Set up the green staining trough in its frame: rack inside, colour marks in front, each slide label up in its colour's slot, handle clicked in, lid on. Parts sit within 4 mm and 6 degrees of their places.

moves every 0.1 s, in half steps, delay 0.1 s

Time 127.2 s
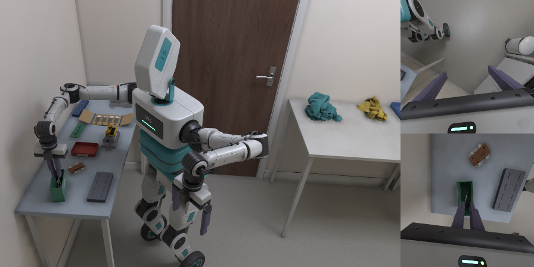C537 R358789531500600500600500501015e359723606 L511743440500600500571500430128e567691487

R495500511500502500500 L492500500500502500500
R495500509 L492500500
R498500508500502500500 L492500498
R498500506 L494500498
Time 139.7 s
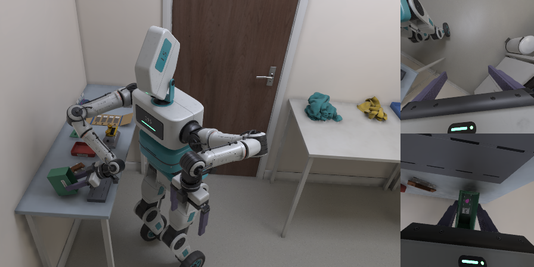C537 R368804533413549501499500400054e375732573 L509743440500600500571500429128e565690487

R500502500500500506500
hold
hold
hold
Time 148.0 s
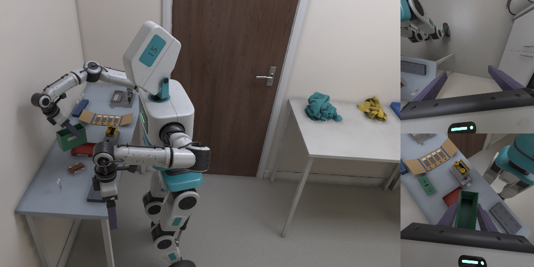C537 R365770593536588533567500426054e381705631 L438743446500600500530500405128e513689463

B500500431
B500500437
B500500443
B500500451
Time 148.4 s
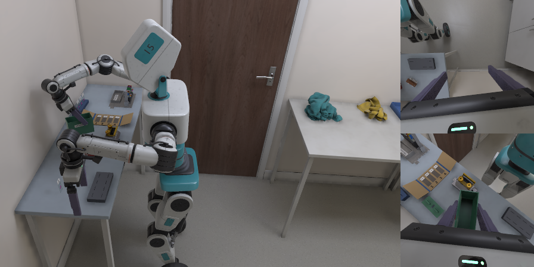C537 R368770618542588524550500413054e392705652 L409743459501600500510500400128e486689460

B500500461
R501498498 L502500499 B500500471
B500500481
R499498498
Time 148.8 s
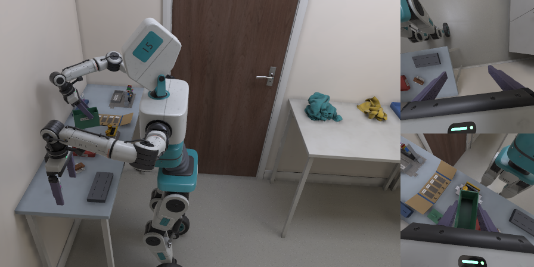C537 R373770631544588520540500408054e401705664 L395743469500600500498500400128e469689461

R499498498 L501500498
hold
hold
R500500500
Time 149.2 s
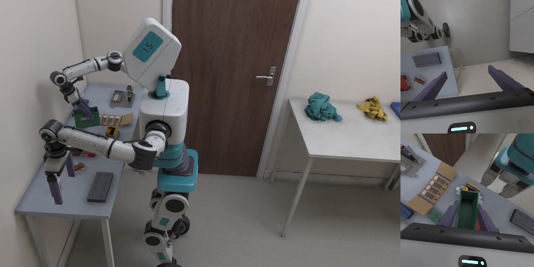C537 R373770631544587520540500408054e402705664 L395743469500600500498500400128e468690461

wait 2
R502498521500494500500e507488512
R503498547500488500500e513478527
R505498576500480500500e520480547
R507500600500474500500e526486563
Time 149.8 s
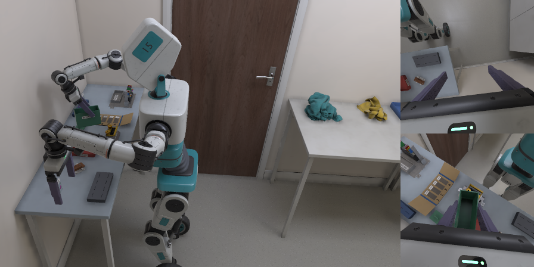C537 R373770636543587522544500410054e403702667 L395743469500600500498500400128e468690461

R508498610500470500500e532488571
R507498612500470500500e534492570
R508498610501470498500e537496567
R508498610501470498500e540496563
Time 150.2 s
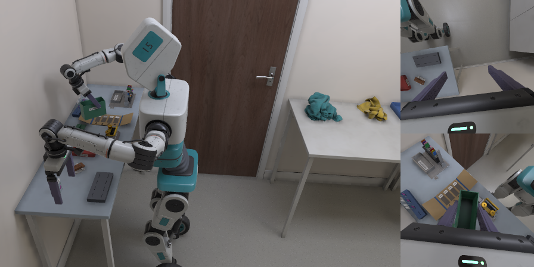C537 R374770657538588529560500420054e410700682 L395743469500600500498500400128e468690461

R506498610500470500500e544496563
R505498612500470500500e547500561
R506498610502470501500e550504558
R506498610502470501500e553506555
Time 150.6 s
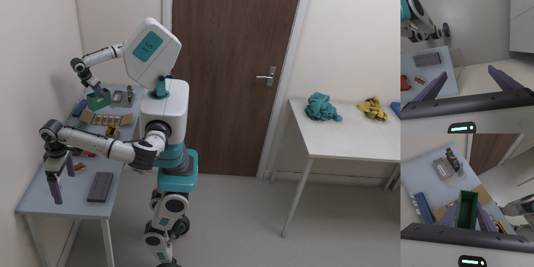C537 R376770685530588538579499438054e420700697 L395743469500600500498500400128e468690461

R506500610501470498500
R506498610500470500500
R507498608500470500500
R507498608500470500500
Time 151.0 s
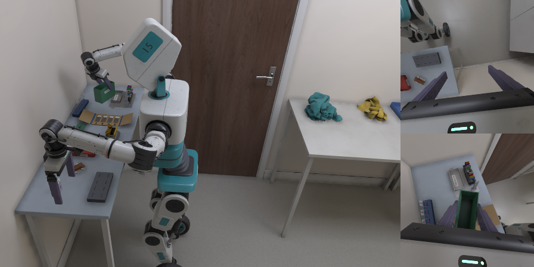C537 R377770710521588544591500458054e432702709 L395743469500600500498500400128e468690461

R504500609502470501500
R505504607502470501500
R505512605500468500500
R506522604500470500500e548542528
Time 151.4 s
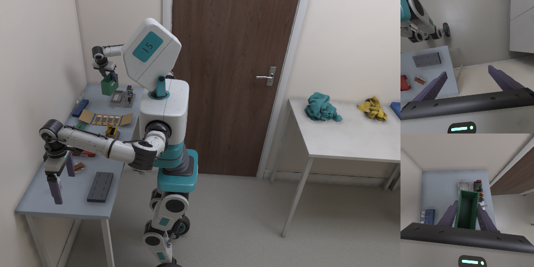C537 R378770734510588547598499480054e445708718 L395743469500600500498500400128e468690461

R506540595502476501500
R505558585502484501500
R502572559e510532507
R500578535500498500500
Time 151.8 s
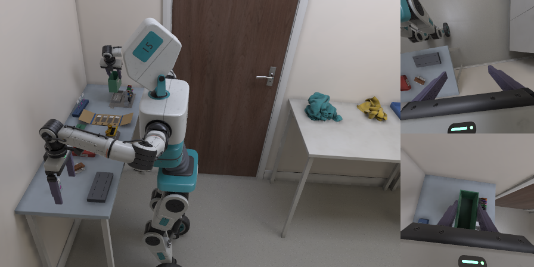C537 R380779756501588548600499498054e454716723 L395743469500600500498500400128e468690461

R501564517
R501542504
R501520498
hold
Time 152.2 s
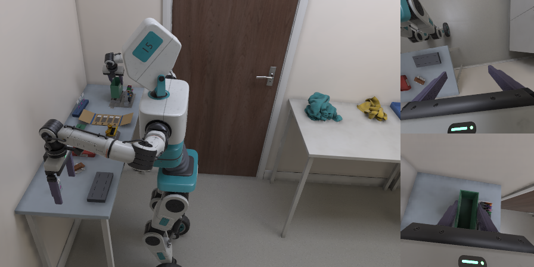C537 R380793761501587549600499499054e453721724 L395743469500600500498500400128e468690461

hold
R498498499
hold
hold
